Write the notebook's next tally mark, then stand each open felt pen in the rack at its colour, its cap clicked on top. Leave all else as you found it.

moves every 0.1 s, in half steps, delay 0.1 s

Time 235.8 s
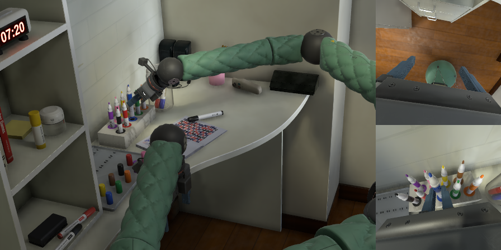C530 R434731696429564529538500593015e598690701 L478734538500600500544500590110e469696414

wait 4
R502498499
R502502499
R503506500
R502508499
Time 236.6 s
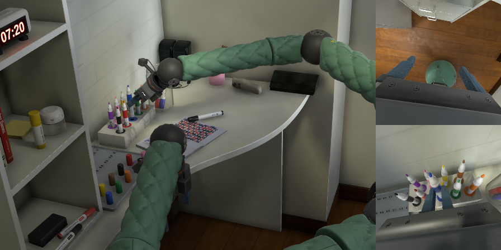C530 R434732696429564529538500593015e598690701 L478734538500600500544500590110e469696414

R502508499
R502508499
R503510498
R502508499
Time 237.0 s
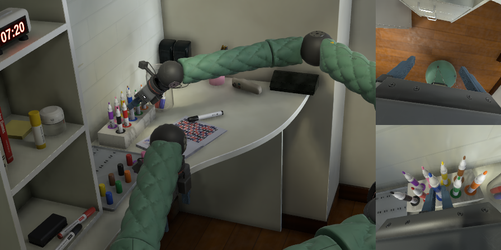C530 R434734696429564529538500593015e598691701 L478734538500600500544500590110e469696414

R502508499
R502508499
R502510499
R502510499
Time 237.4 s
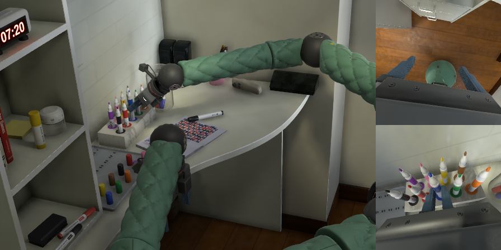C530 R434737696429564529538500593015e598693701 L478734538500600500544500590110e469696414

R502510499
R503508498
R502508499
R502508499
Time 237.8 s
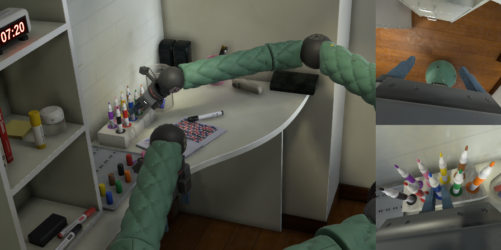C530 R434739696429564529538500593015e598694701 L478734538500600500544500590110e469696414

R502508499
hold
hold
hold
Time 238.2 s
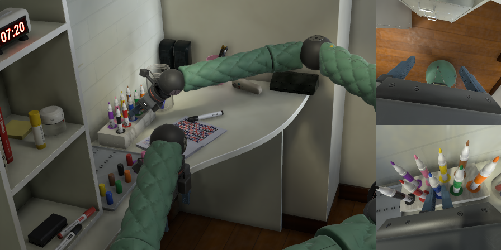C530 R434741696429564529538500593015e598695701 L478734538500600500544500590110e469696414

R500496497500500500519
hold
hold
hold
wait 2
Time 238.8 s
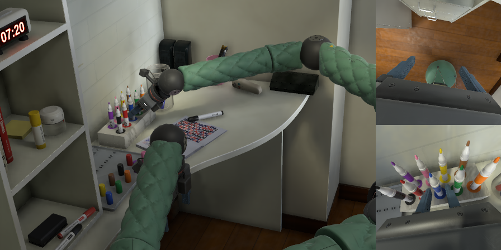C530 R434741696429564529538500593034e598695701 L478734538500600500544500590110e469696414

R506494498
R512488496
R522478489499500498500e503490500
R532466479498500497500e510480503
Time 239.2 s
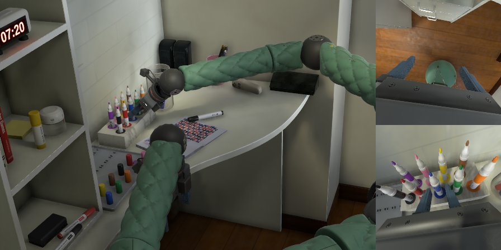C530 R435740696429564529538500593034e599695701 L478734538500600500544500590110e469696414

R539460462496500491500
R541468441493500480500
R533478419490500473500
R528494406488500469500
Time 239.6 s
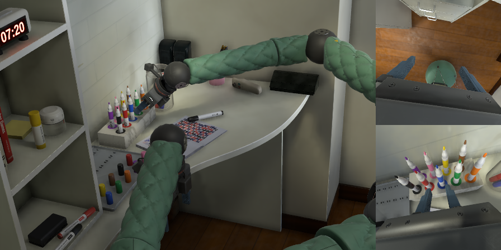C530 R442734689434570527538500593034e602690702 L478734538500600500544500590110e469696413

R524500396487500468500e446478477
R521506396485500466500e438482473
R518510395485500466500e433486469
R516514397487500468500e428494466
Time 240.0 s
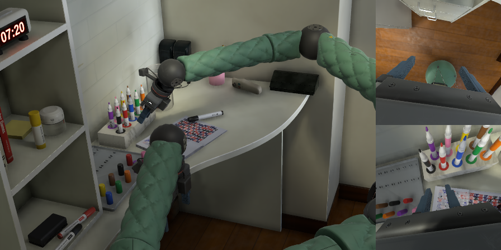C530 R447734669451585520538500593034e594684699 L478734538500600500544500590110e469696414

R516518399488500467500e426498462
R515526408487500468500e429506463
R511528423487500472500
R507526448490500480500
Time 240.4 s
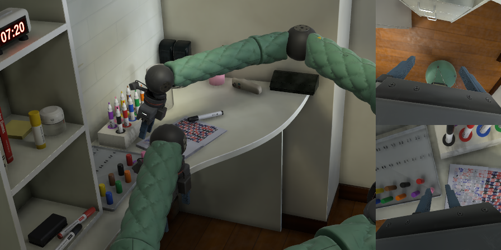C530 R450739649471595512538500592034e582682693 L478734538500600500544500590110e469696414

R503516470496500488500
hold
R503498498
hold
